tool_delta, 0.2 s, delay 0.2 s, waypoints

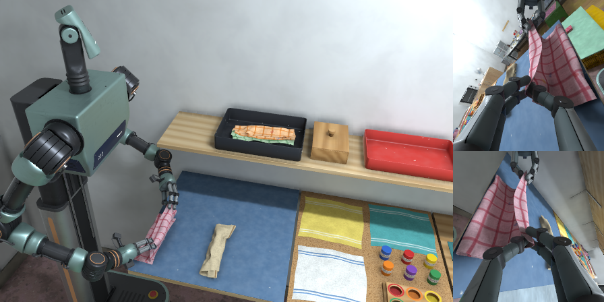R -251 1117 1016, 62 34 70, 60 -79 -15, 0, tips 0 -5 146, 12 3 147, -12 4 148. L -203 1118 1227, 23 35 -91, -61 78 14, 0, tips 0 5 146, 12 -4 147, -12 -4 147. Base. Camera 1975, 1 56 83, 100 -2 0

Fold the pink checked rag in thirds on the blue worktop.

R498492501501501501500t500518490i500485493m500484491 L498509501499501499501t500482490i500515493m500515493 B500500500
